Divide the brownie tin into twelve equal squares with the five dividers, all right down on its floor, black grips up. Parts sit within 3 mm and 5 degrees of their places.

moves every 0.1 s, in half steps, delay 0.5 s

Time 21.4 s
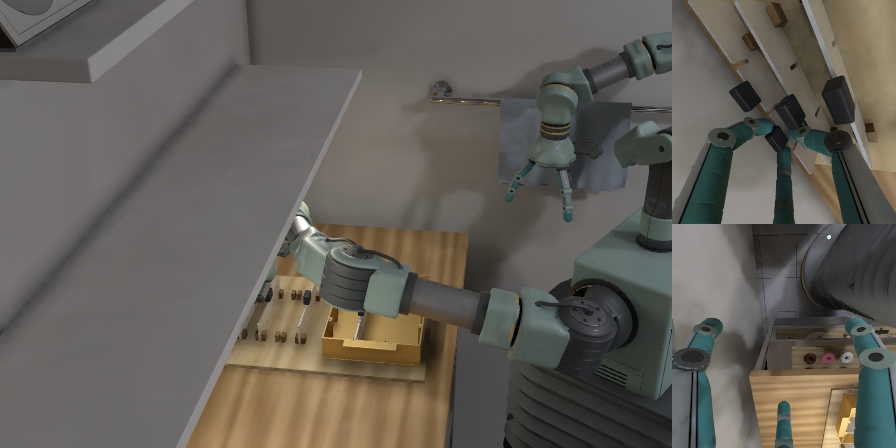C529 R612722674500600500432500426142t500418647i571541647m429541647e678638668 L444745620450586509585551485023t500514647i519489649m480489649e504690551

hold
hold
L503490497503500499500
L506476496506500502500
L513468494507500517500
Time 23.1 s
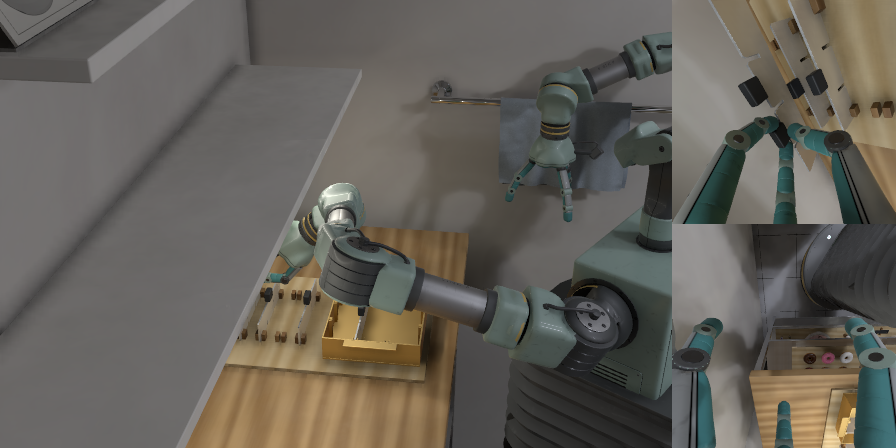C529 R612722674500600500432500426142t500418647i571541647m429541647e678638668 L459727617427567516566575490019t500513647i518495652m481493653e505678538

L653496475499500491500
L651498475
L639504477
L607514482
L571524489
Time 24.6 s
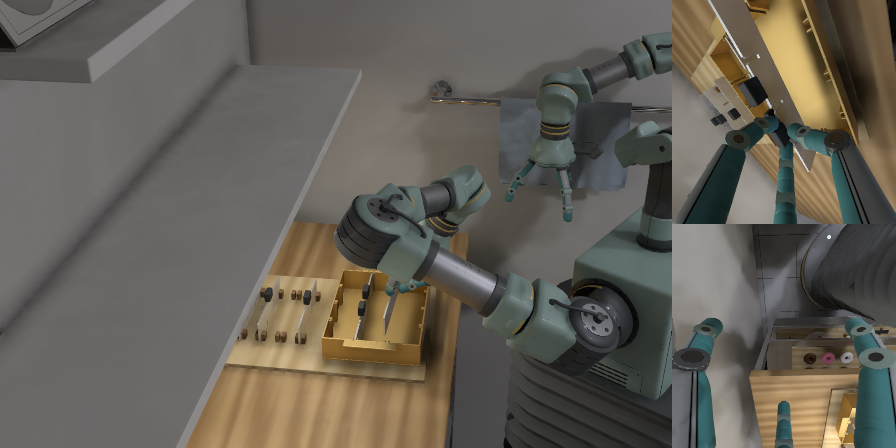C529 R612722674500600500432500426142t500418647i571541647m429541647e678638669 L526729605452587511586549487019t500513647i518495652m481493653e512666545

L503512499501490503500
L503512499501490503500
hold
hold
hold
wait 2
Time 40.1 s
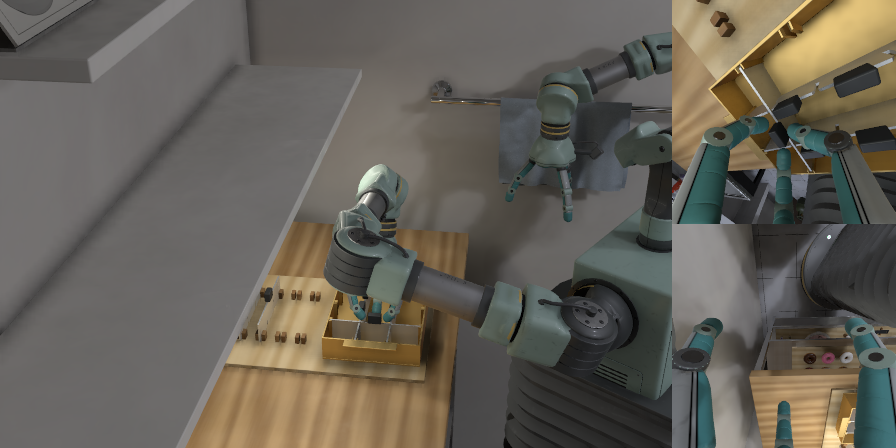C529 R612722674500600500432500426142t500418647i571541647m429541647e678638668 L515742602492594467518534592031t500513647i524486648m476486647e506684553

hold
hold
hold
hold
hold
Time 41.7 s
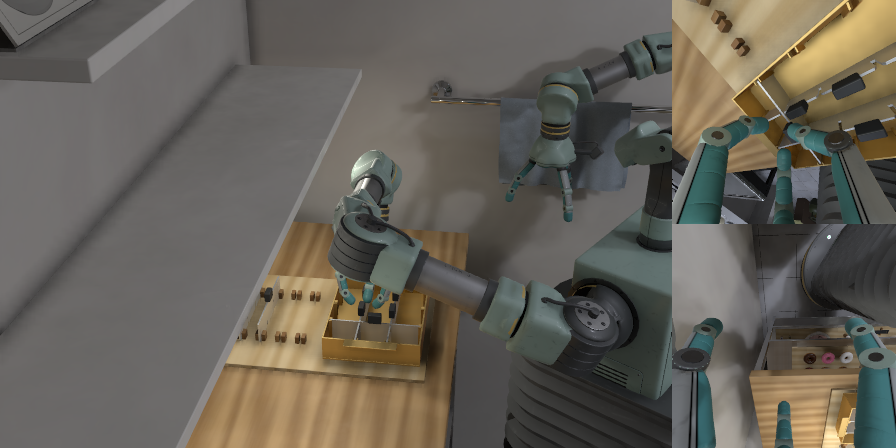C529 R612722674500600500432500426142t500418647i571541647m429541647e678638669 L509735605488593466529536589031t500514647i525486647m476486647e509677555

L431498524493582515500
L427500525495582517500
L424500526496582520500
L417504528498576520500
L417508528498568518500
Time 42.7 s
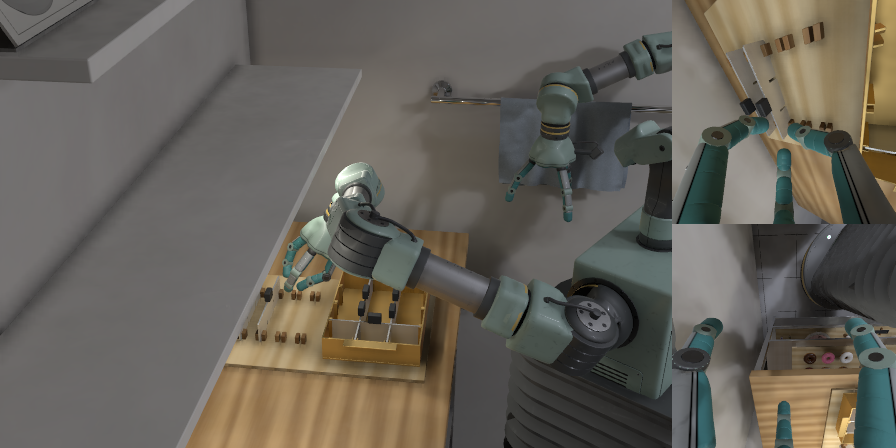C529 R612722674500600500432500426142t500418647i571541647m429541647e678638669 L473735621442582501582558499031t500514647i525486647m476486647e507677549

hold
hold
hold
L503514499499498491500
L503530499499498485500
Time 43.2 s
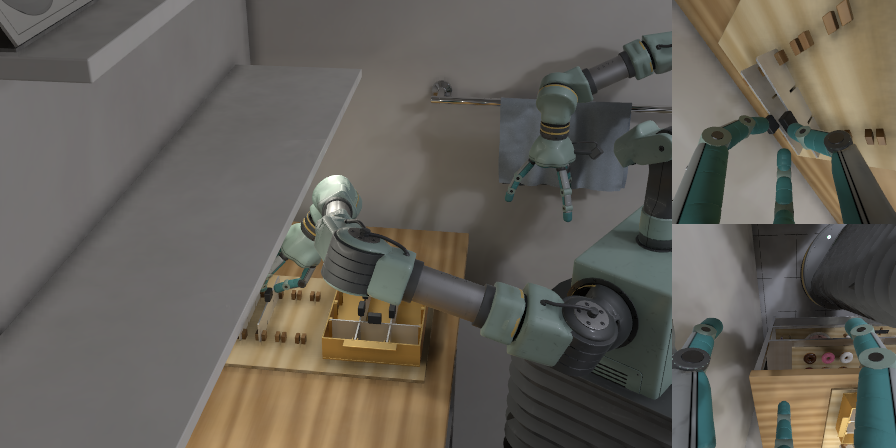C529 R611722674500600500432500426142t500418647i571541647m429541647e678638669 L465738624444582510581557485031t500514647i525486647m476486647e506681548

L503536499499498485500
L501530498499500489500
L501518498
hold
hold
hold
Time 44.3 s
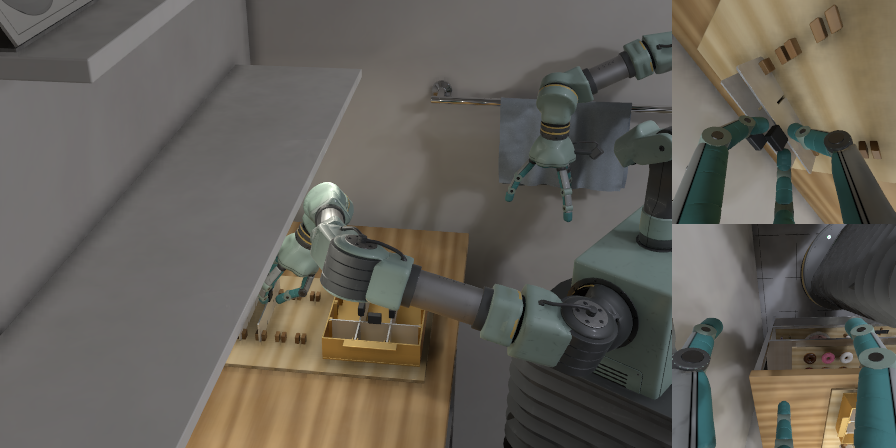C529 R612722674500600500432500426142t500418647i571541647m429541647e678638669 L465745624451587509585550485031t500514647i525486647m476486647e505685549

Li488507499m513507498
Li487506498m515507497
Li485506497m516507495
Li483505495
Lm516505494
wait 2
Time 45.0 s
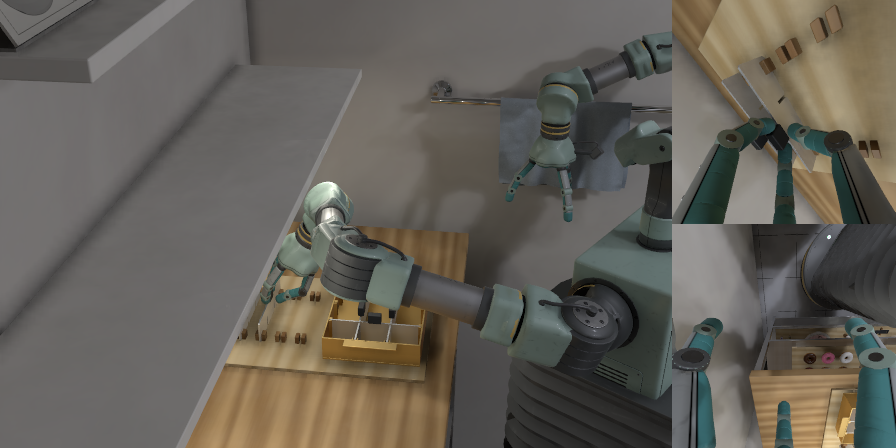C529 R612722674500600500432500426142t500418647i571541647m429541647e678638669 L465745624451586509585550485021t500514647i519491651m481491651e505685549

L503488497499500502500
L506474496498500506500
L510462495501500517500
L519452493504500528500
L525436493505500529500
L530420493505498525500
L548418494505490512500
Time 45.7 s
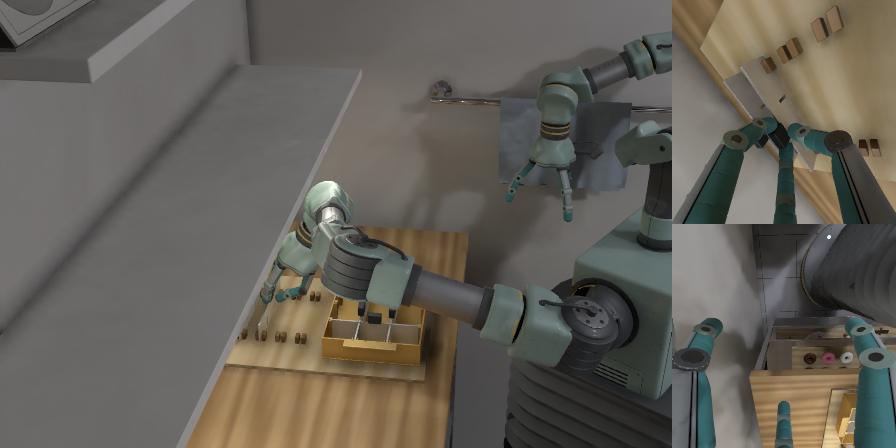C529 R612722674500600500432500426142t500418647i571541647m429541647e678638669 L465743624450586509585551485019t500513647i518493652m481494651e505684549

L568434492504478501500
L580456494504460489500e526462544
L579472496504442480500
L574484498505428478500
L570490499504422480500
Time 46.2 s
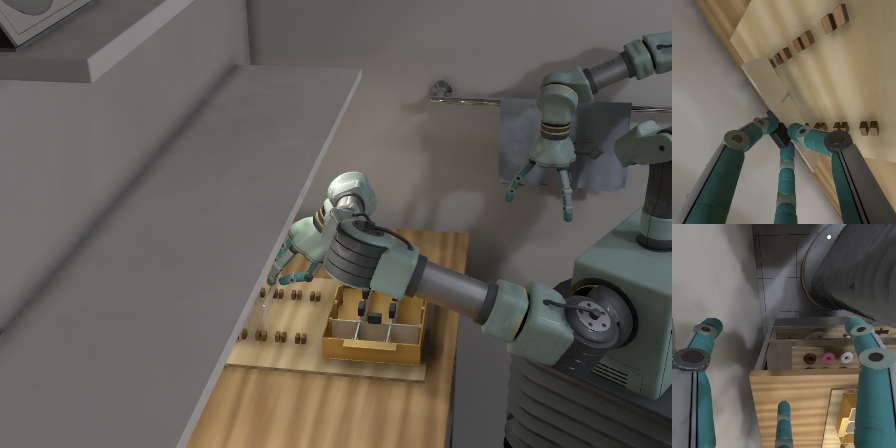C529 R612722674500600500432500426142t500418647i571541647m429541647e678638669 L470730622435576511575565488019t500513647i518494652m481494651e508674546

L565494500503420484500
L561496499502420488500
L562498497501420492500
L563498495502420494500
L565498493501420498500
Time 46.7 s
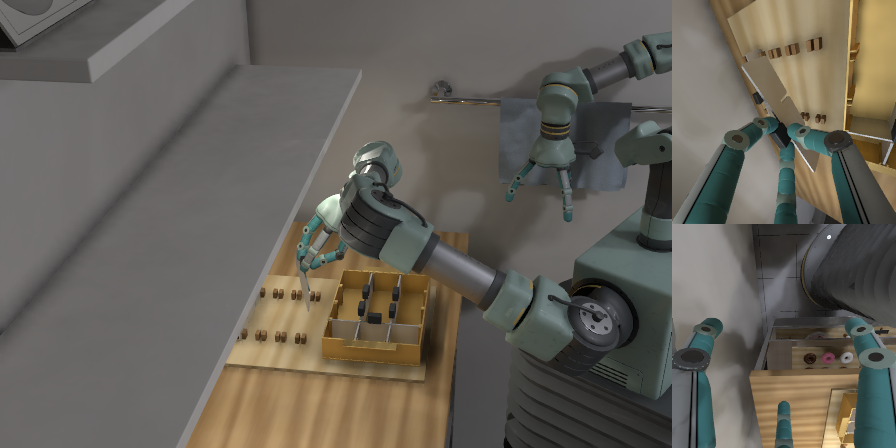C529 R612722674500600500432500426142t500418647i571541647m429541647e678638669 L485724621443582491580557518019t500513647i518494652m481494651e513668555

L568496492502420501500
L573498490500422500500e514514536
L575498488500428500500
L567498488501442498500
L556500489499460497500e504504508
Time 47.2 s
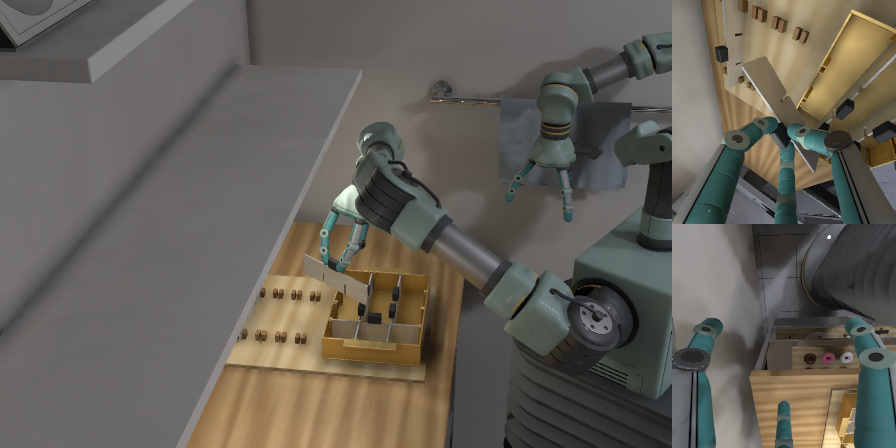C529 R612722674500600500432500426142t500418647i571541647m429541647e678638669 L500724620467586462555551566019t500513647i518494652m481494651e522666572

L535500490499478497500e503502503
Le505498504
L506498496501498498500
hold
hold
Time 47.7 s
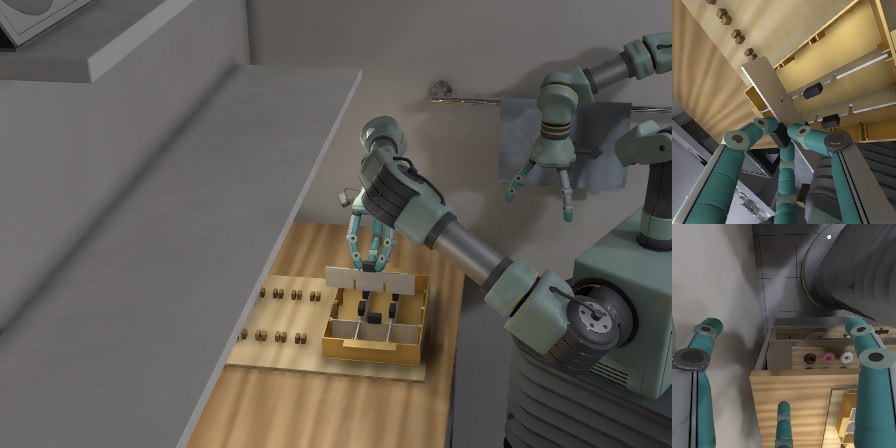C529 R612722674500600500432500426142t500418647i571541647m429541647e678638669 L514724618488586451520550584019t500513647i518494652m481494651e523667576

hold
hold
hold
hold
L499512496503504503500
L500528494505506504500
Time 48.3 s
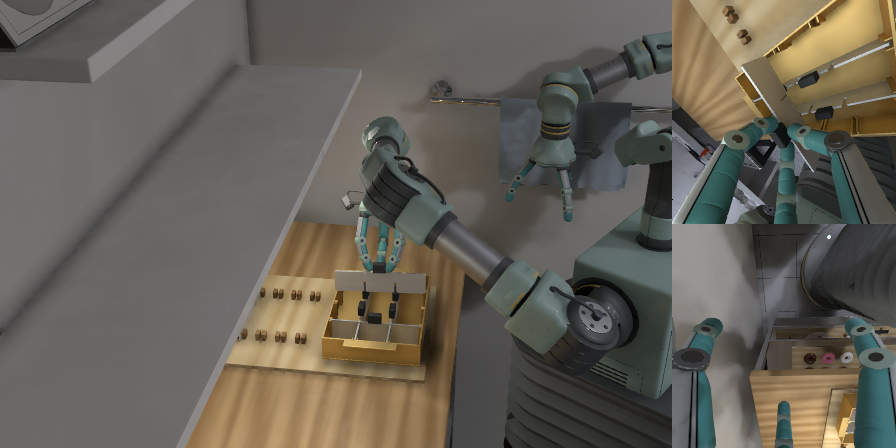C529 R612722674500600500432500426142t500418647i571541647m429541647e678638669 L518724617492586450515551585019t500513647i518494652m481494651e524667576

L500538494505506504500
L500534494
L499522496
hold
hold
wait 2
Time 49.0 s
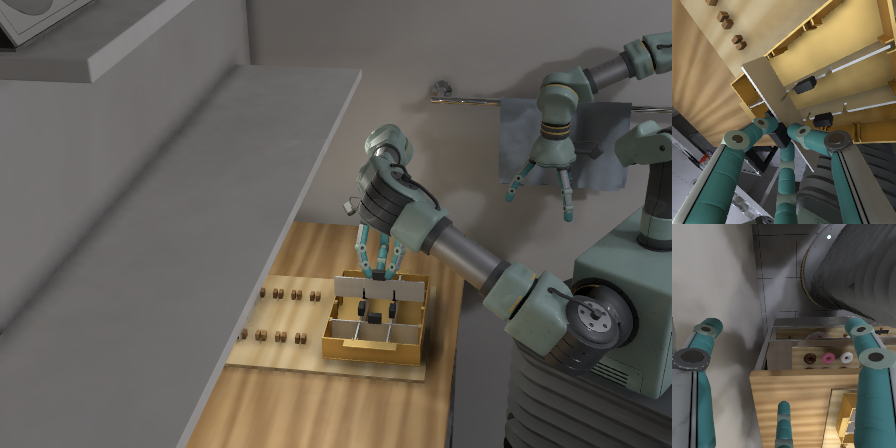C529 R612722674500600500432500426142t500418647i571541647m429541647e678638669 L518729617489587452517549586019t500513647i518494652m481494651e521669575

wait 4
L501502496
L501510496
L501524496
L501536498
L501544498
L501548498
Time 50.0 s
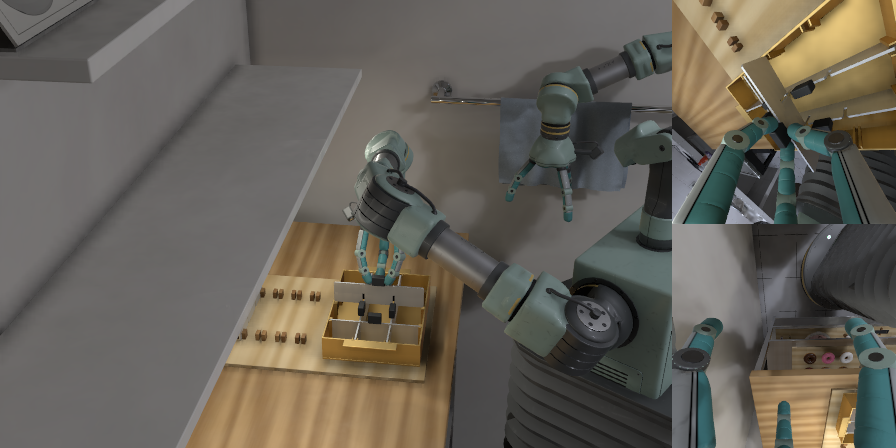C529 R612722674500600500432500426142t500418647i571541647m429541647e678638669 L517731617489587453517549586019t500513647i518494652m481494651e520672575

L501540496
L501530496
hold
L501506498
hold
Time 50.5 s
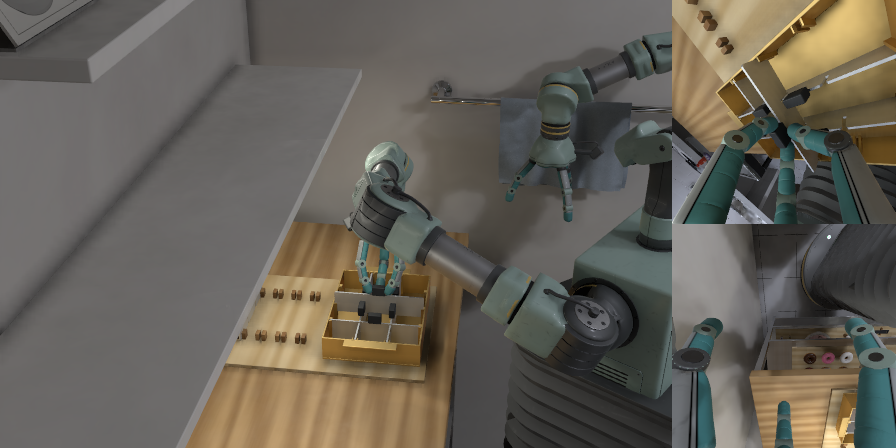C529 R612722674500600500432500426142t500418647i571541647m429541647e678638669 L517738617489587452517549586019t500513647i518494652m481494651e518676575

hold
hold
Li504497499m496496499
Li509494499m491493499
Li509493498
Li509493499m492493499
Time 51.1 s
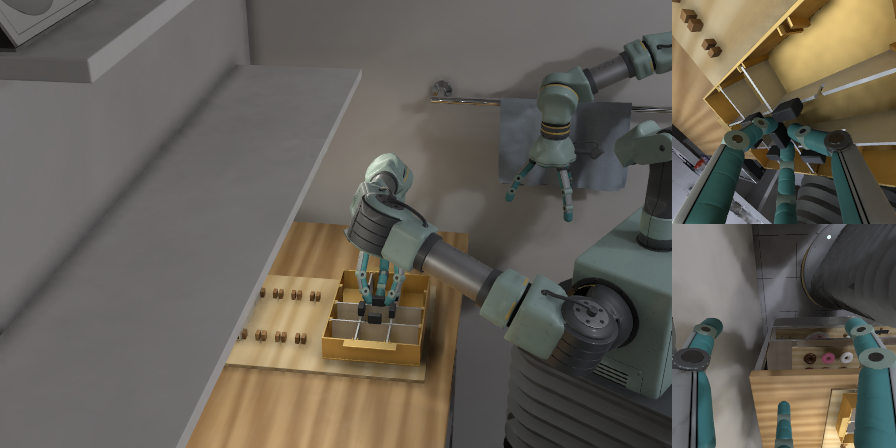C529 R612722674500600500432500426142t500418647i571541647m429541647e678638669 L517743617489587453516549586019t500513647i518494652m481494651e517680575

Li502497498m499497498
Li499499498m502499498
Li497500498m503500498
L501498496
Li499500499
hold
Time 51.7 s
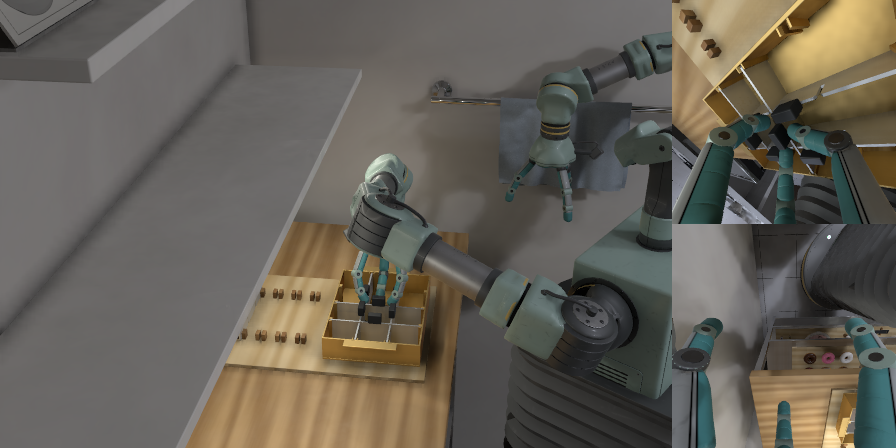C529 R612722674500600500432500426142t500418647i571541647m429541647e678638669 L517743617489587452517549586032t500513647i526487650m473488650e517681576

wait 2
Lm500499499
L501486498
L501468498i500499500
L488452498500506500500
L464450501500516500500
L435462507497536501500
L409478509496556501500
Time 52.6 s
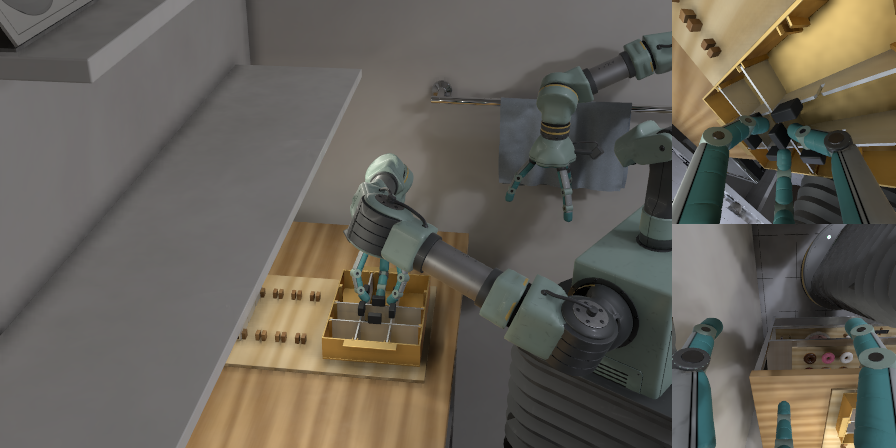C529 R612722674500600500432500426142t500418647i571541647m429541647e678638669 L517743617489587453517549586030t500514647i524486647m476486647e517680575

L398490509493574502500e504492499
L396494509494582504500e492500485
L403498507494584504500
L408498506494586506500
L410498505496586507500
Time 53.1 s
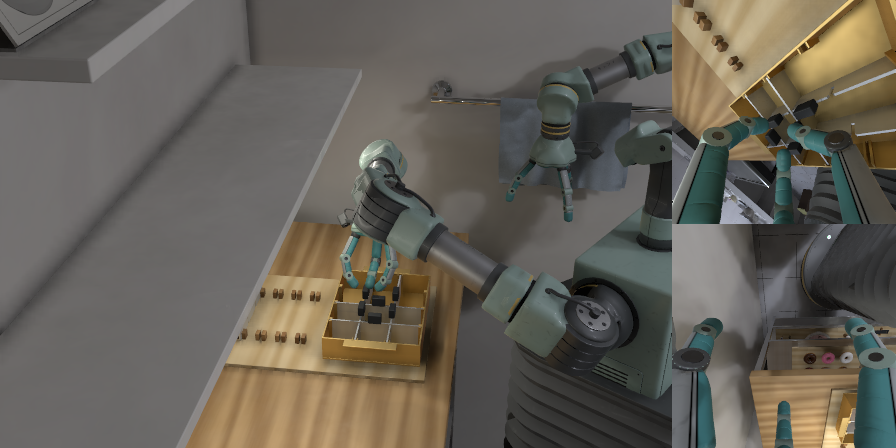C529 R612722674500600500432500426142t500418647i571541647m429541647e678638669 L510735618483587454527549583031t500514647i524486647m476486646e519674575

L412498506497584510500
L408498504498584514500
L404498505496582518500
L398500505498578518500
L393506506498572514500
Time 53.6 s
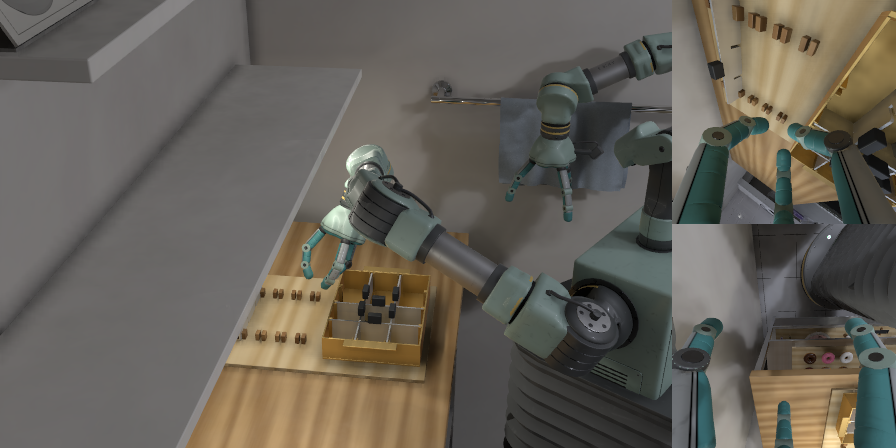C529 R612722674500600500432500426142t500418647i571541647m429541647e678638668 L488735621456584468568554550031t500514647i524486647m476485646e518672571

L406512506498554506500
L434518504497532495500
L467514504499514489500
L489508501
hold
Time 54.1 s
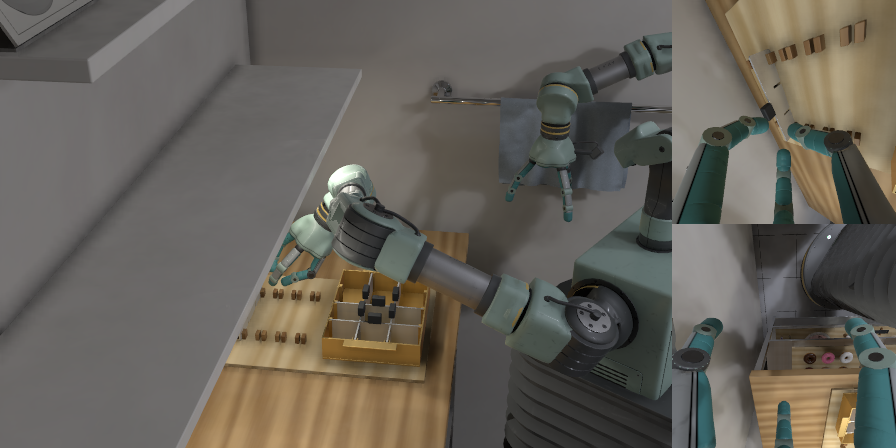C529 R612722674500600500432500426142t500418647i571541647m429541647e678638668 L466735624437578500578563502031t500514647i524486647m476485646e510675556

hold
hold
hold
L501514498497498489500
L500530500495498477500
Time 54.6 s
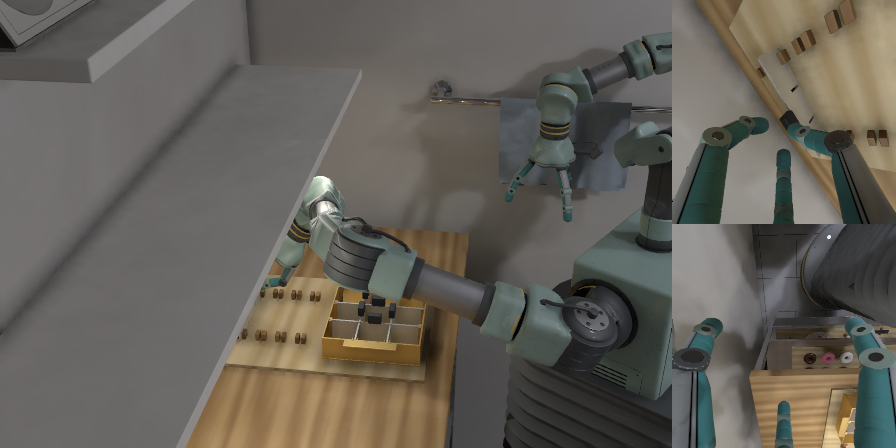C529 R612722674500600500432500426142t500418647i571541647m429541647e678638668 L455738625441580511578560486031t500514647i524486647m476485646e506681550

L500538500495498477500
L501532498497500484500
L501518496
hold
hold
L503498499
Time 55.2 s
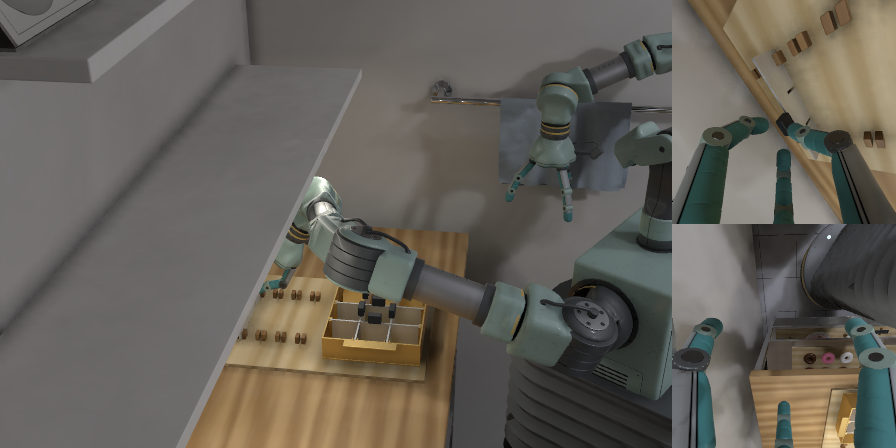C529 R612722674500600500432500426142t500418647i571541647m429541647e678638668 L455740625445583510582556486031t500514647i524486647m476485646e506682552

hold
hold
hold
Li491506502m509506502
hold
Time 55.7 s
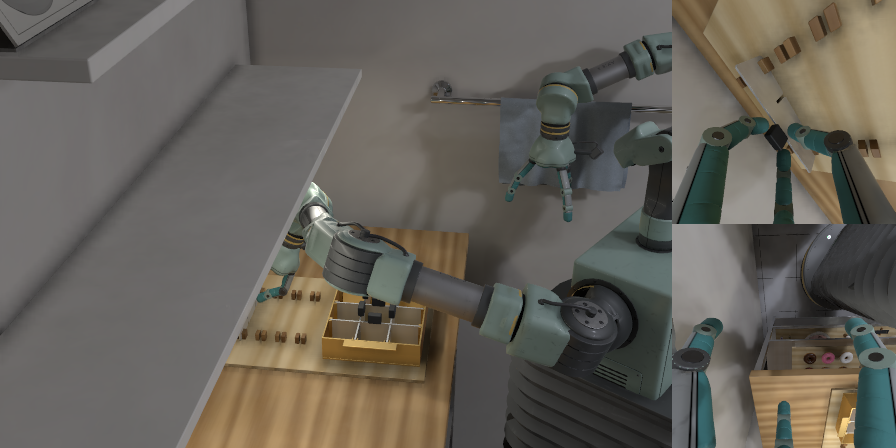C529 R612722674500600500432500426142t500418647i571541647m429541647e678638668 L455745625451587508585550485031t500514647i524486647m476485646e506685553

Li490506501m509506502
Li487507498m511506499
Li486507497m512506499
Li485507496m515505497
Li485505495m516504496
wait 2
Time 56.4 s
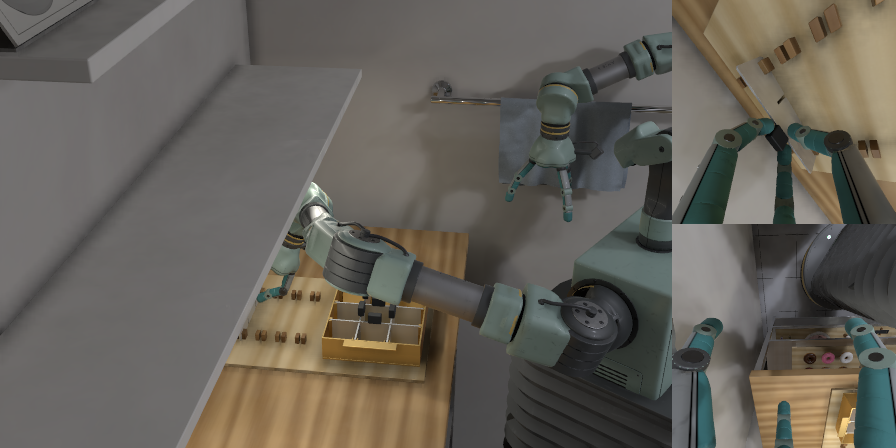C529 R612722674500600500432500426142t500418647i571541647m429541647e678638668 L455745625451587509585550485022t500514647i519490650m481490650e506685554

L503488497501500503500
L506472496502500507500
L513464494504500520500
L521458494506500533500e500482475
L530448493508500540500e502476475
L533430496509498538500e509462484
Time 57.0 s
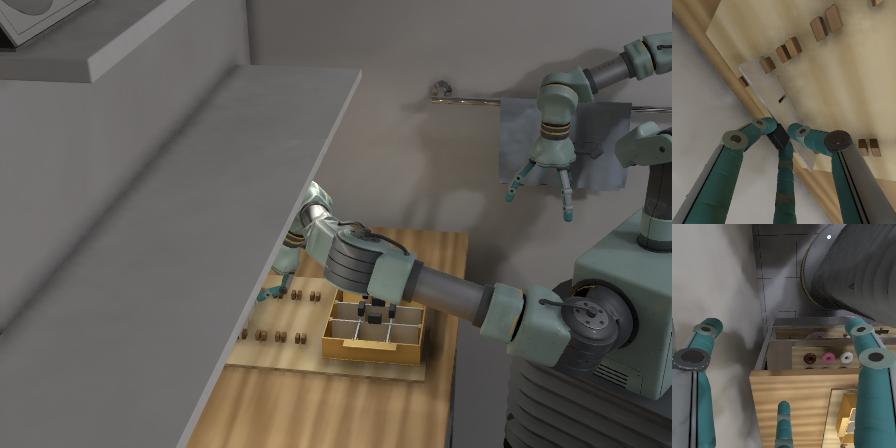C529 R612722674500600500432500426142t500418647i571541647m429541647e678638668 L455744625451586509585550485020t500513647i518492652m481492652e506685554

L551426499506494527500e518450502
L572430504505486512500
L593446513508466494500
L603462518510444482500
L600476522512428476500
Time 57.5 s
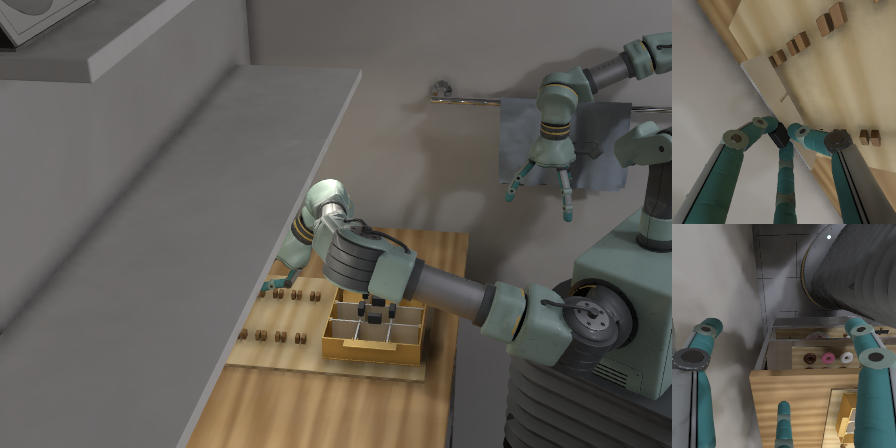C529 R612722674500600500432500426142t500418647i571541647m429541647e678638668 L458736625435575512574566487019t500513647i519493651m482493652e506681549

L594484522510422476500
L584488519511420478500
L581490517510420482500
L579494515509420486500
L579496515506418487500
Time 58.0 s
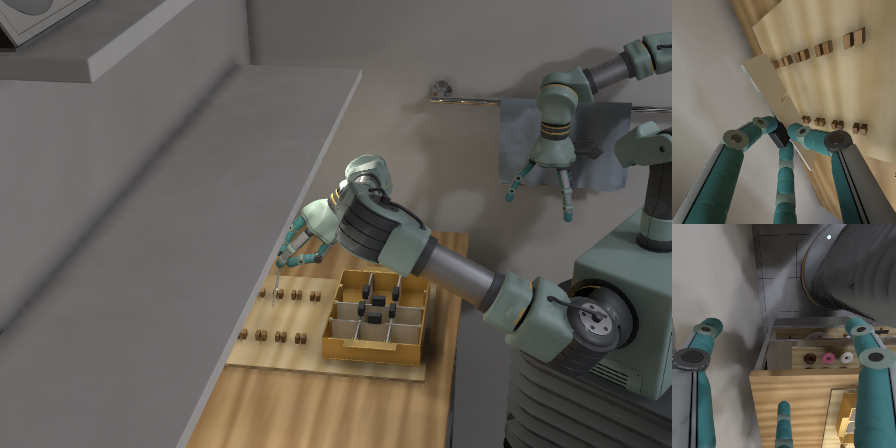C529 R612722674500600500432500426142t500418647i571541647m429541647e678638668 L475724626432573500573568508019t500513647i519494651m482493652e512669554

L582496514505418491500
L584496512504418493500
L591498510504420493500
L592502508502426492500
L584504508501442490500e519526538
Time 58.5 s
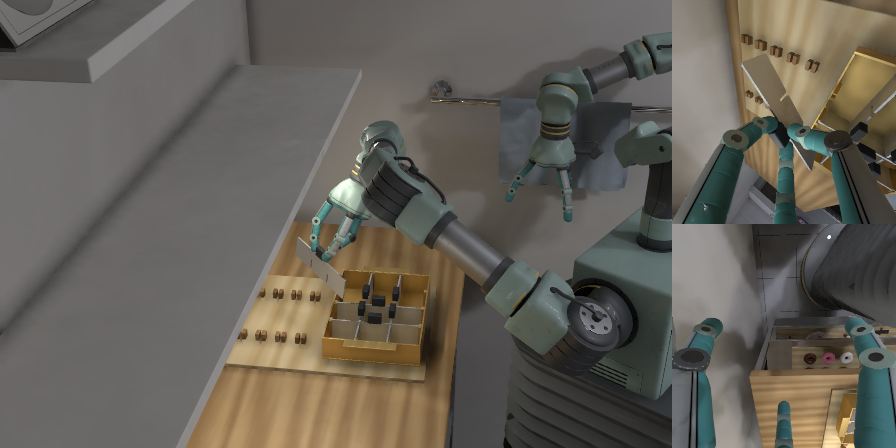C529 R612722674500600500432500426142t500418647i571541647m429541647e678638668 L493723629453583471563555555019t500513647i519494651m482493652e523666575

L566506504499460489500e512522527
L542504501
L520502498499490496500
hold
hold
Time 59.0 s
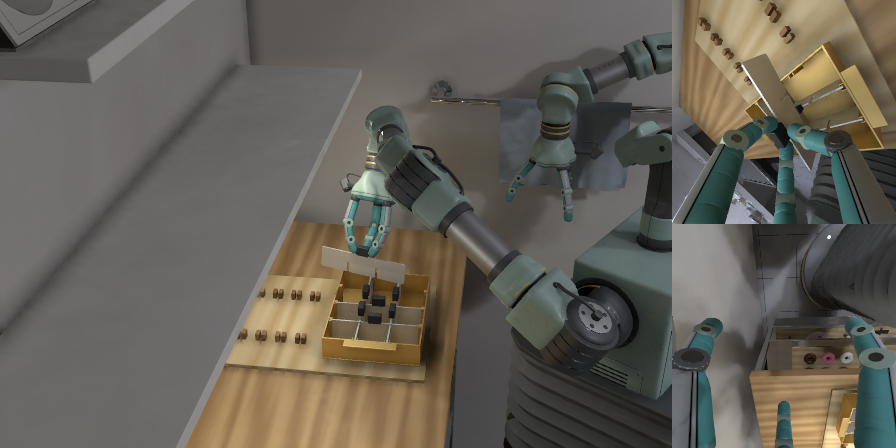C529 R612722674500600500432500426142t500418647i571541647m429541647e678638668 L515723632484586452521551584019t500513647i519494651m482493652e534668590

hold
L499498496
hold
hold
hold
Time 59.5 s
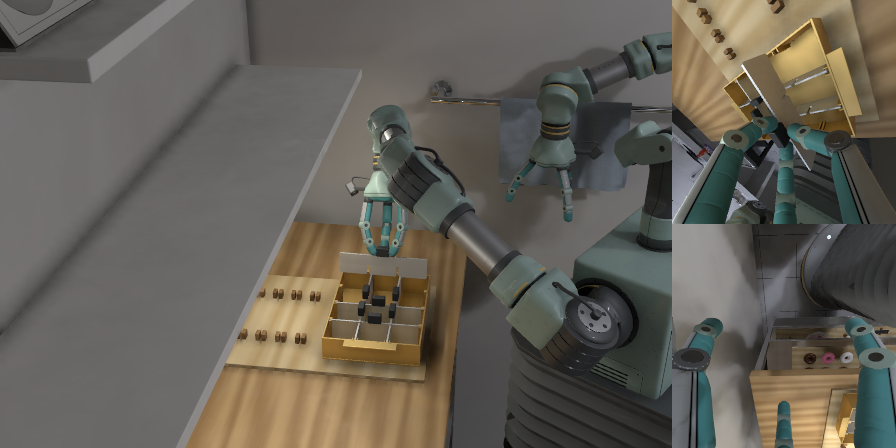C529 R612722674500600500432500426142t500418647i571541647m429541647e678638668 L521724633492586450514550585019t500513647i519494651m482493652e535670592

hold
hold
L502498494
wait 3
L501512492504498499500
L500528487506496500500
L498538487505496497500
L499534491
L499520496
L503508497
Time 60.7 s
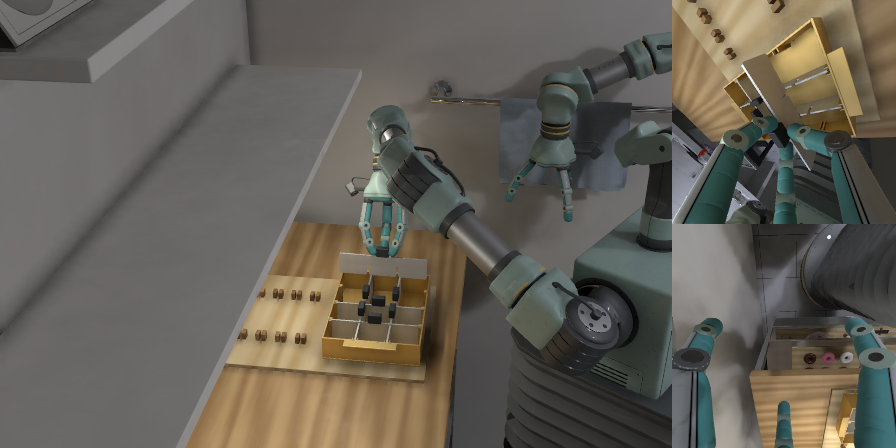C529 R612722674500600500432500426142t500418647i571541647m429541647e678638668 L520724632492586450515550585019t500513647i519494651m482493652e535670591

hold
hold
hold
hold
hold
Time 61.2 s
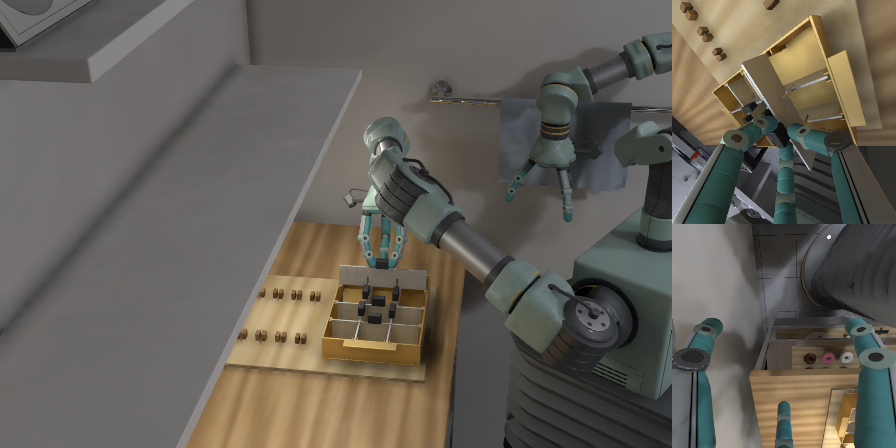C529 R612722674500600500432500426142t500418647i571541647m429541647e678638668 L520731631494588452513548587019t500513647i519494651m482493652e530674589

hold
hold
L501498498502498501500
L499498497
L499498497
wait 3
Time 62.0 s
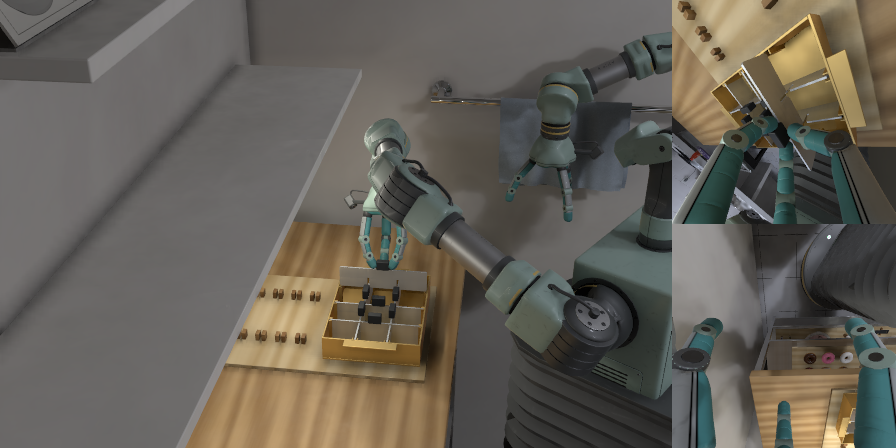C529 R612722674500600500432500426142t500418647i571541647m429541647e678638668 L520731631494588452513548587019t500513647i519494651m482493652e529674589

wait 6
L501500498
L501506498
L501512496
L501524496
L501534496
L501544496
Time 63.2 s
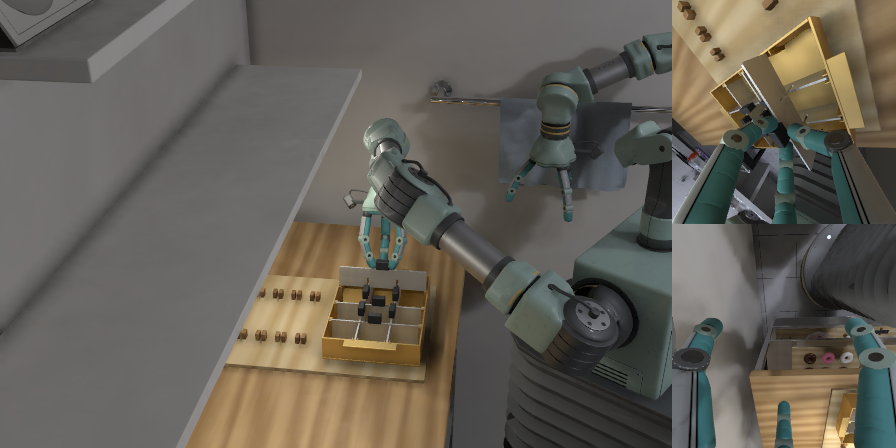C529 R612722674500600500432500426142t500418647i571541647m429541647e678638668 L520731632494588453512547587019t500513647i519494651m482493652e529675589

L499546496
L499540496
L501528496
L501514496
hold
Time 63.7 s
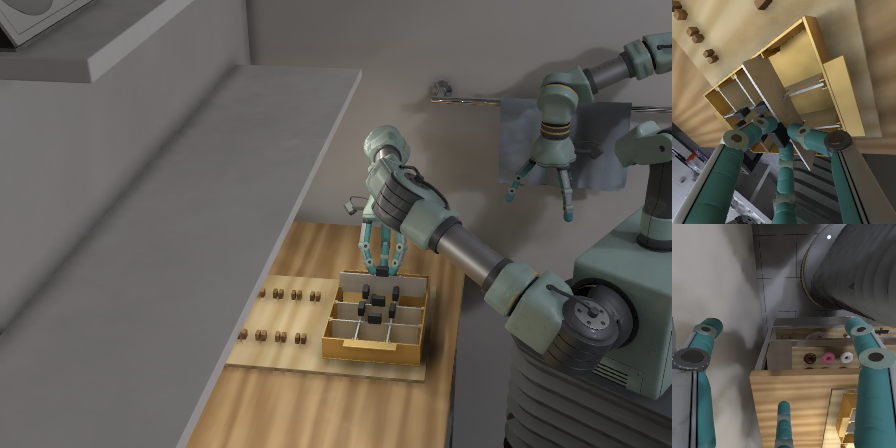C529 R612722674500600500432500426142t500418647i571541647m429541647e678638668 L520737632494588453513547587019t500513647i519494651m482493652e527679589

hold
hold
L501500498
hold
hold
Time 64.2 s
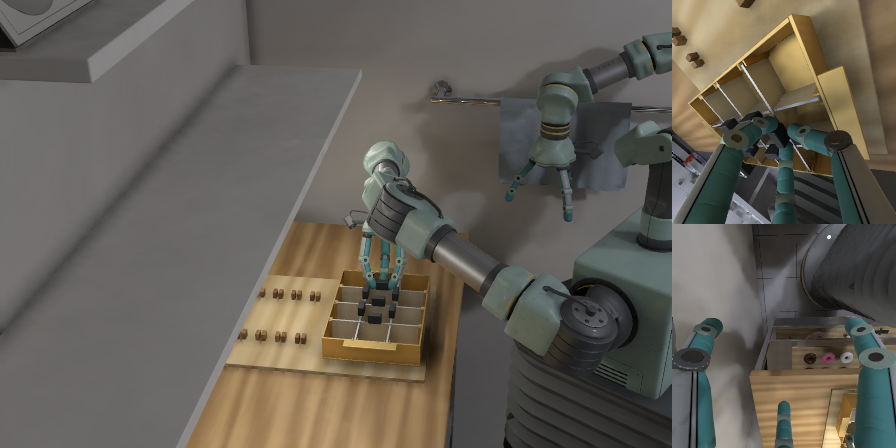C529 R612722674500600500432500426142t500418647i571541647m429541647e678638668 L520743632494588453512547587019t500513647i519494651m482493652e526683589

hold
Li505496499m495497499
Li508493499m491493499
Li508492498
Li506494499m493494499
Li501498498m499498498
Li499500498m502500497
